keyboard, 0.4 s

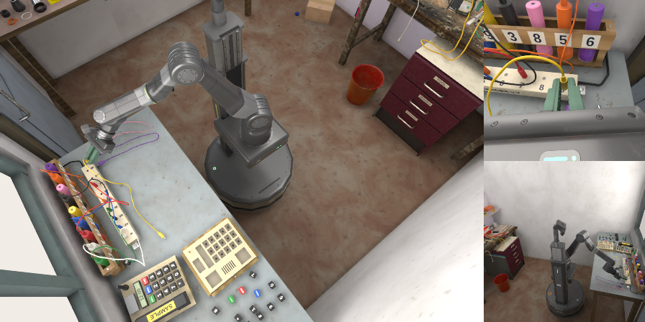R -627 1076 498, -58 56 -59, -74 -5 67, 10. Base. Camera 1155, -2 91 41, 100 2 0

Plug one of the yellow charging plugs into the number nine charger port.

> a16 f9 s15 k2 l1 x10
